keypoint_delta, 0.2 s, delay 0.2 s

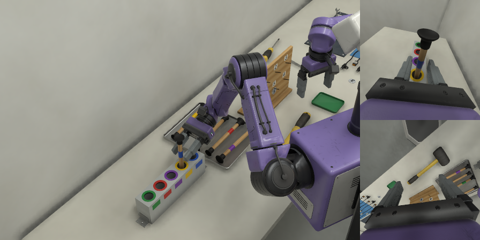R 376 951 1184, 0 100 0, -91 0 -42, 94. L -64 1089 1051, -61 34 -72, -76 0 65, 40. Base. Camera 1235, -4 67 74, 100 6 0

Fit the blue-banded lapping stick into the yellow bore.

R500500500 L516492518470500527531500475
